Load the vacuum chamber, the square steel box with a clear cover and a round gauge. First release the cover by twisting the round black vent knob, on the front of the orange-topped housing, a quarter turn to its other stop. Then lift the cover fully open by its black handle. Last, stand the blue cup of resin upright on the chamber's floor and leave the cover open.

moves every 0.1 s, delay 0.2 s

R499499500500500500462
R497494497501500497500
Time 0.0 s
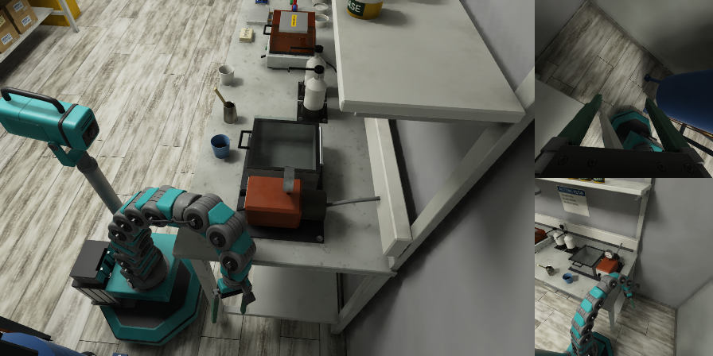C553 R474750309485590459412469464080e431686365

R493485493501500494500
R488474488502500490500
R485465485503499486500
R482459486503498483500
R482457490502496483500
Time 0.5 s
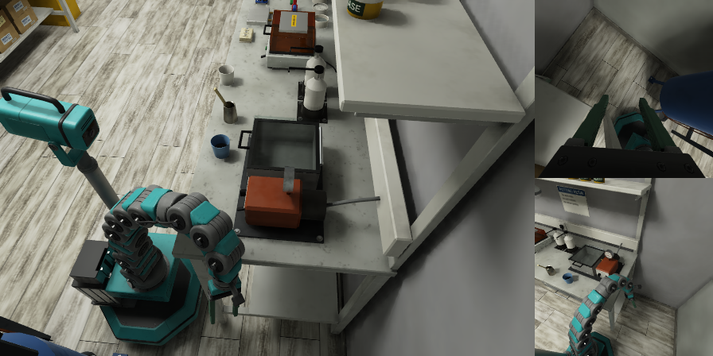C553 R470739305499592462408484463047e418680361

R486459500500493485500
R491461513498490487500
R495465524496487490500
R498469530494485493500
R500475534493484495500
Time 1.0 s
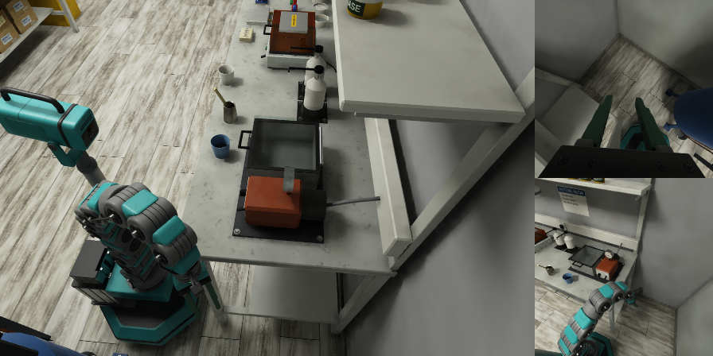C553 R464718308529588463414507449042e393674362

R502478536492484496500
R503479537492485496500
R504480538492485497500
R504482540492484497500e482500522
R505483540492484497500e483501521
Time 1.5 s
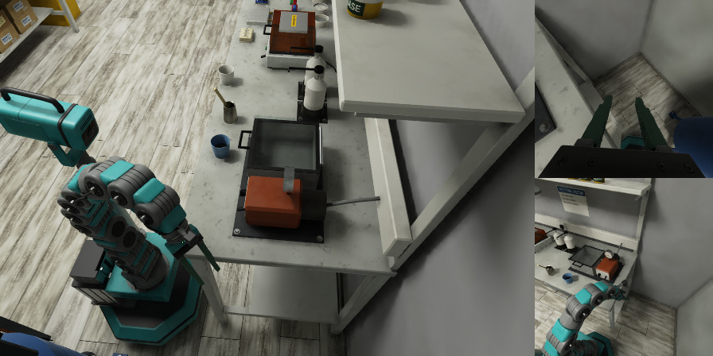C553 R465706328547579460433502426042e380673374

R505484540491485498500e485501517
R505485540492484499500e486501509
R505485540492484498500e486501503
R505484540492485498500e487501499
R504483541491484498500e490500497
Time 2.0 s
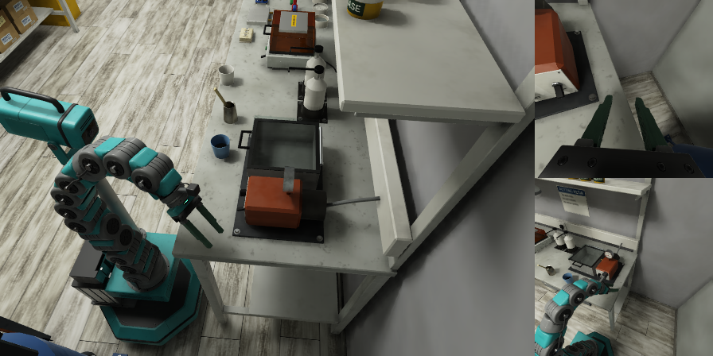C553 R468697348559572463455492411042e373673382

R505483540491484498500e493499497
R505484540492484498500e496499496
R505484541492485498500e499499495
R504484540492485498500e501499498
R504485538492485498500e502499502
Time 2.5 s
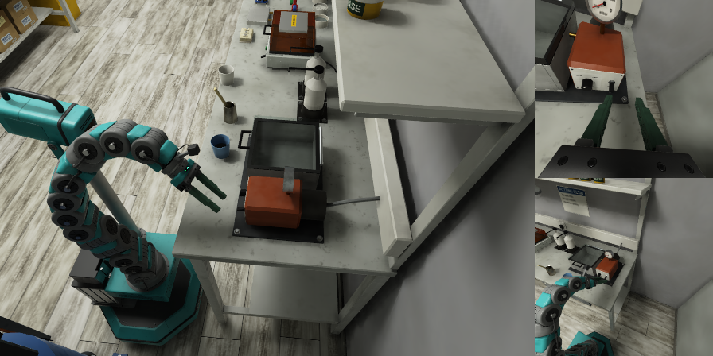C553 R471687373572563471484475405042e369673381

R504487531493488498500e503499501
R503491523495491499500e504499499
R503495514497494499500
hold
hold
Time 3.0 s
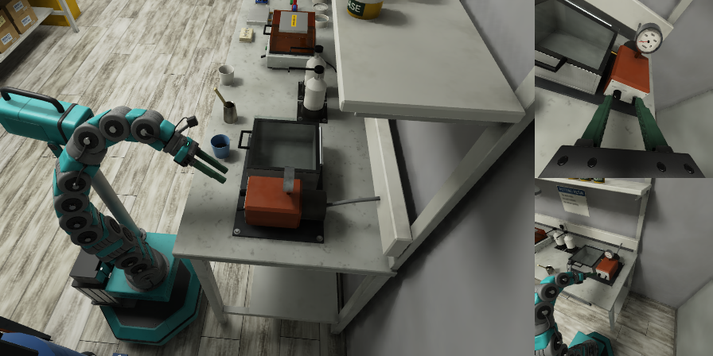C553 R473681389579558479502464407042e371672382

hold
R500500499
hold
R500500498
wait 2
R501500499
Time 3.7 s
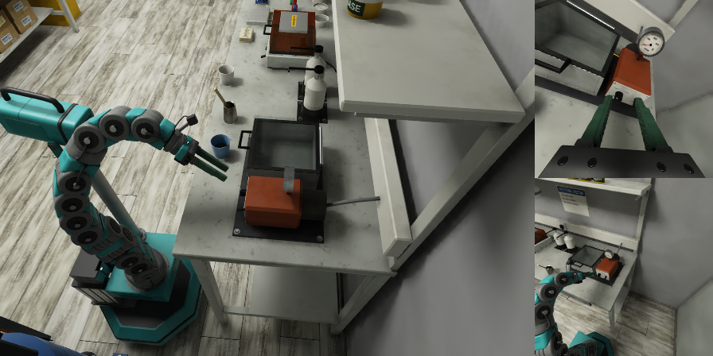C553 R473681389579557480502464407042e370672381

hold
R502502499
R506511498500503500500
R510521497501506500500
R515529497501508500500
R517531496500508500500
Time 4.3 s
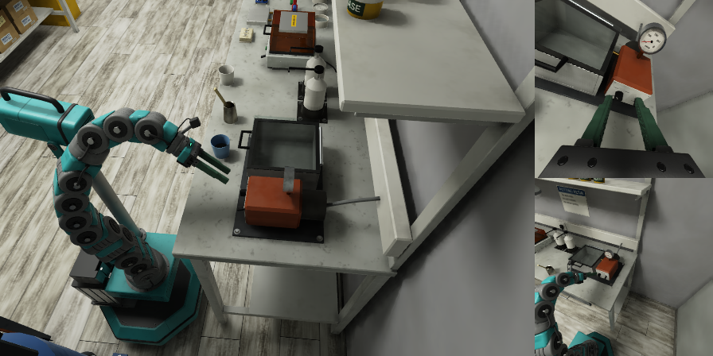C553 R475686388578558476498464407042e371673383

R516527495500506501500
R515518494501503500500
R514514494
R512510494
R507504497500500500500
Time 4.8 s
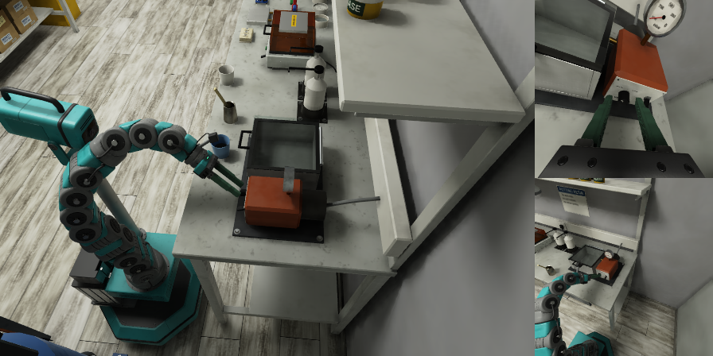C553 R484699386575558469489464407042e376676387

hold
hold
R500500499500500500495
hold
hold
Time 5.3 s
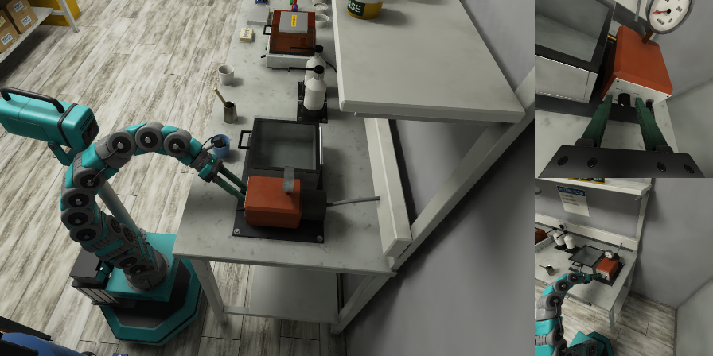C553 R485700385575558469489464407042e377676387

hold
R500499499500500500495
hold
R500500499501500500495
hold
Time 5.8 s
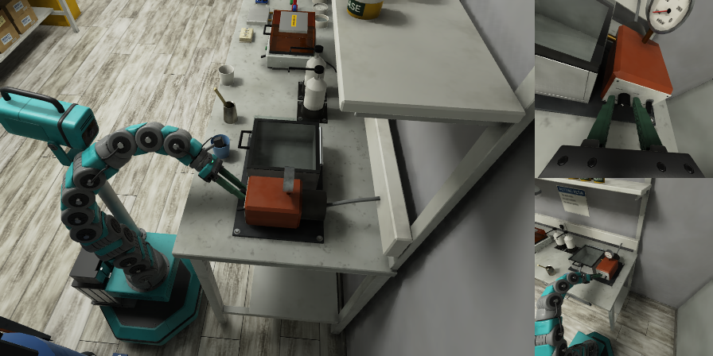C553 R485700385575558469489464407033e378676387

R501499499500500500495
hold
R501499500500500500495
hold
hold
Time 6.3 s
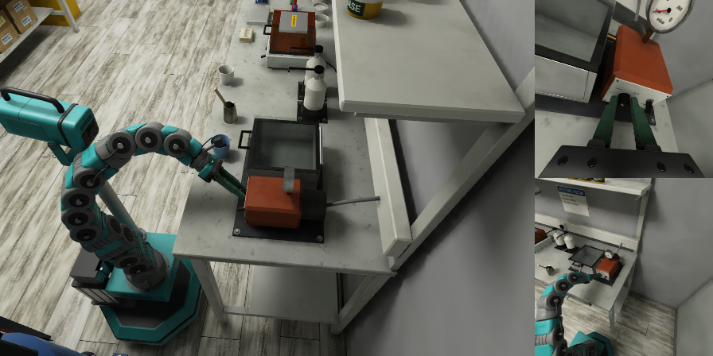C553 R485701385575558469489465407024e378676387

hold
R501499500504500499500
R501499500508500499500
R501499500513500498500
R501499501516500498500
R501499501518500498500
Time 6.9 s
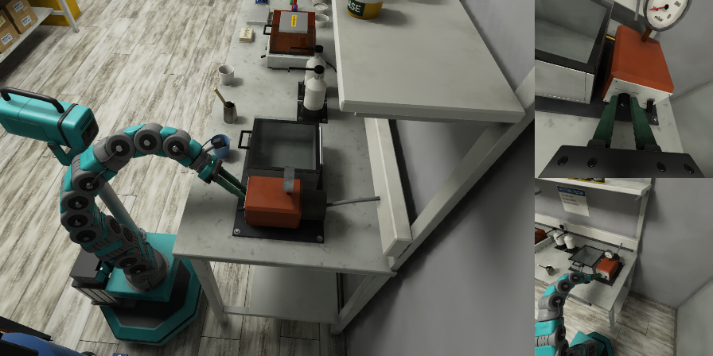C553 R485701385575560474489472405024e378676385

R501499501518500498500
R501499501519501498500
R500499501519501499500
R500499501518501499504
R500499501518500499500
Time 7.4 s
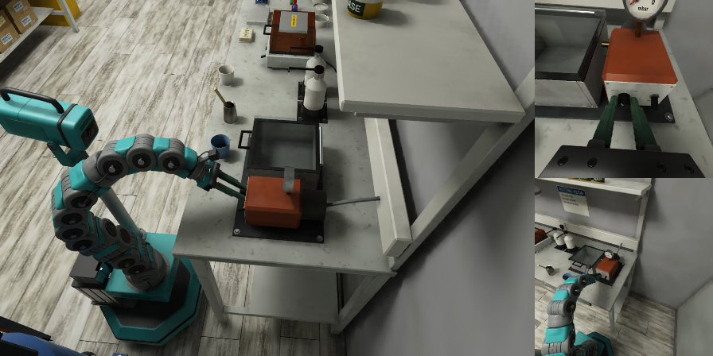C553 R485701385578563498489510401024e376676369

R501499501519500499500
R501499501519501499500
R501499501518501499500
R501499501518501499500
R501499501519501499500
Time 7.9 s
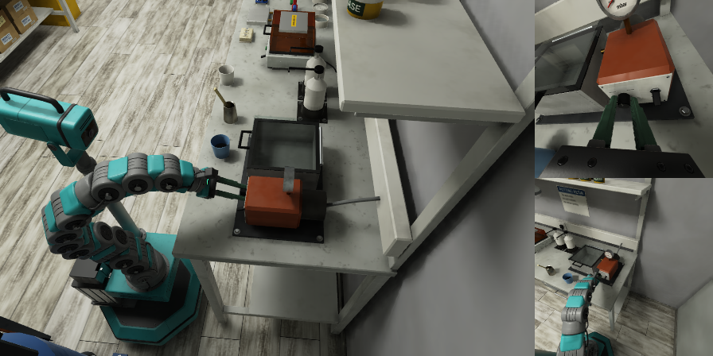C553 R485700386579558517490540409024e375678357

R501499501518501499500
R501499501518501500500
R501499501518501500500
R501499501518501500500
R501499501518501500500
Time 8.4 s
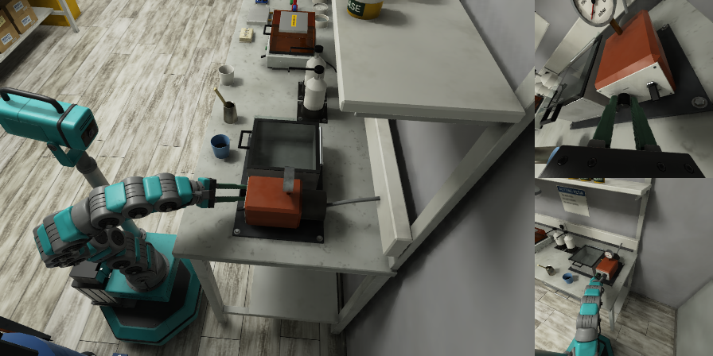C553 R485700386581545537492571430024e373686342

R501499501518501500500
R501499501518501500500
R501499501518501500500
R501499501517501500500
R501499501513501501500
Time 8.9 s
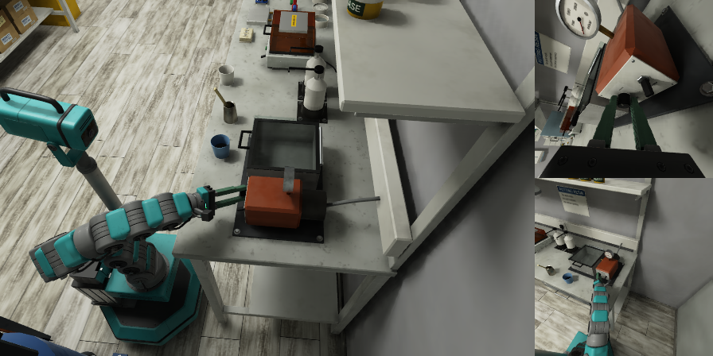C553 R485700386582530549494589455024e373694334

R501499501509500501500
hold
R501499501502501501500
hold
hold
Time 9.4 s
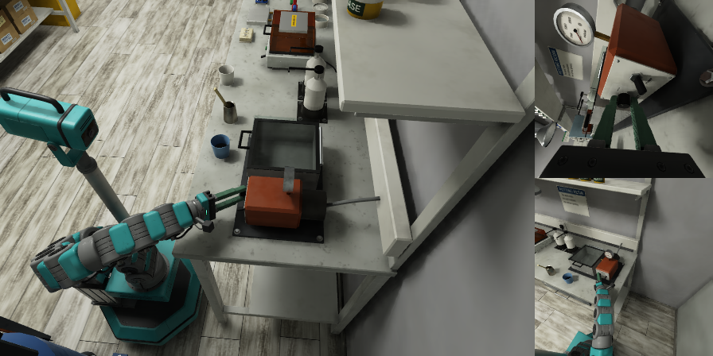C553 R485700386582520553495596472024e373702328

hold
R500500500500500500500
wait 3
R500500500500500500510
hold
hold
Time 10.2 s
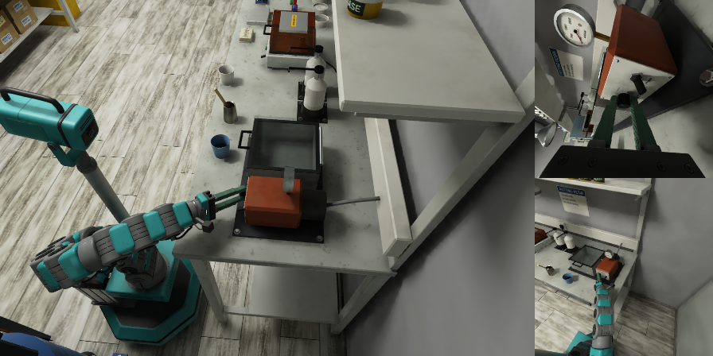C553 R485700386582519553495596472024e373702328

hold
R499500500
R494498501500501501500
R486496502
R479496502500500501500
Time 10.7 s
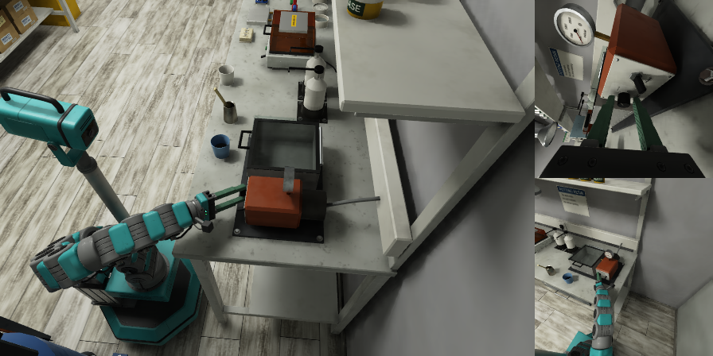C553 R485700387582519553495596473034e372702328

R476496502
R479496502
R484498502500500501500
R492500501
R498500500
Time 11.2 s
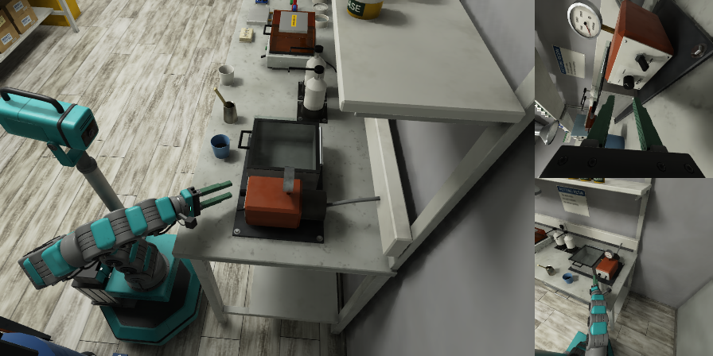C553 R474697388583520553494596473034e362701330

hold
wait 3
R501500500
R501500501
hold
hold
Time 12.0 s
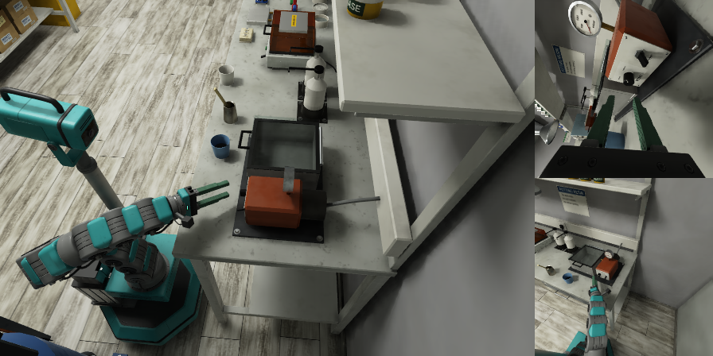C553 R473697388583521553494596473034e361701331

hold
R501498499
R501493499e500492500
R501486500e500485500
R500479500e500479500
R500474500e500476501
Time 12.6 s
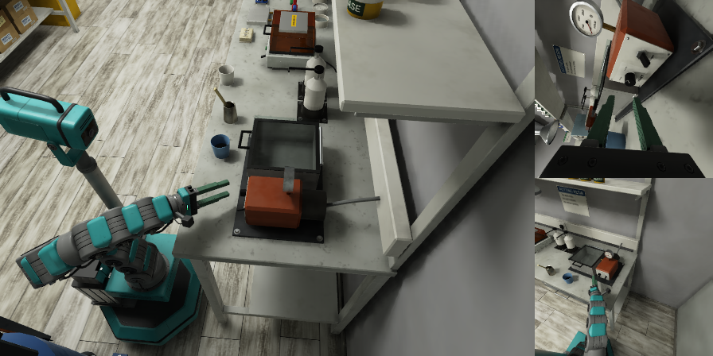C553 R473696388583521553494596473034e361700331

R501474500e501476501
R501480500e501480500
R501482500e500482500
R501482500e500482500
R501481500e500481500
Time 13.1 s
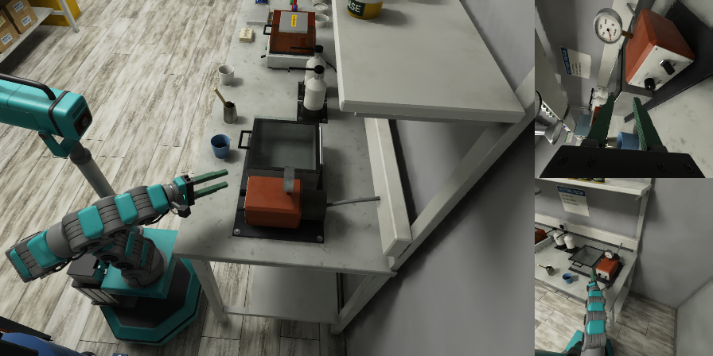C553 R473683388583521553493596472034e361686331

R500480500e500480500
R500480500e500480500
R501483500e500482499
R501489500e500487499
Re499494500
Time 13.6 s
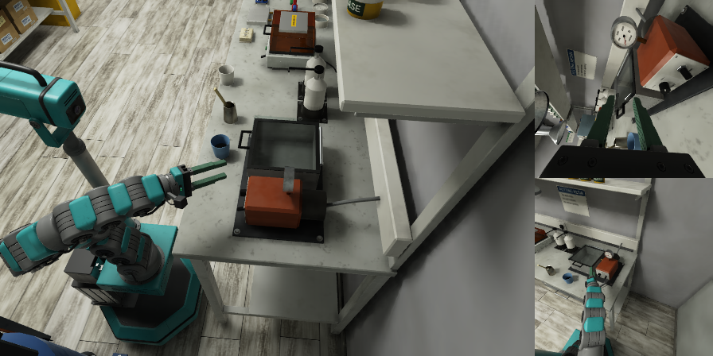C553 R473672388583521553493596473034e361676331

hold
R501500499
hold
hold
R501501506501502503500
R501503513502504507500
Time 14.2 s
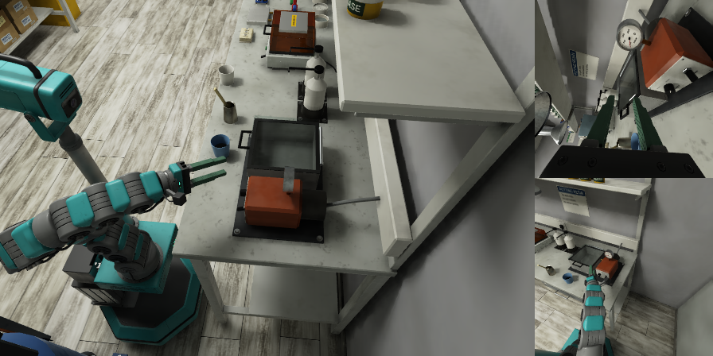C553 R473670388583521553494596473034e361674331

R501505521503506511500
R501505525504508513500
R502506527504509515500
R502507528504509515500
R502506528504509515500
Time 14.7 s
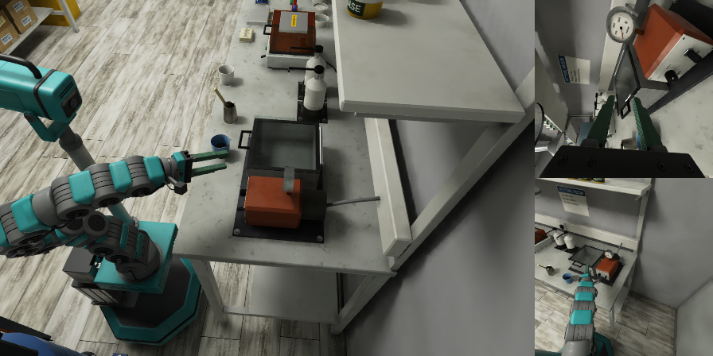C553 R473672398583533545474594479034e359661349

R500505528504509515500
R500505529504509514500
R501507529504509515500
R502506527505508514500
R503508525505507513500
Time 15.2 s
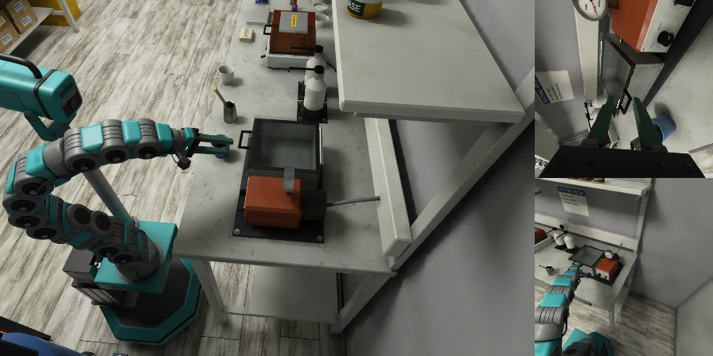C553 R474676414578553533446584494034e363652375

R506510521503505510500
R510512516502503507500
R514513511502502504500
R516514508
R515513506
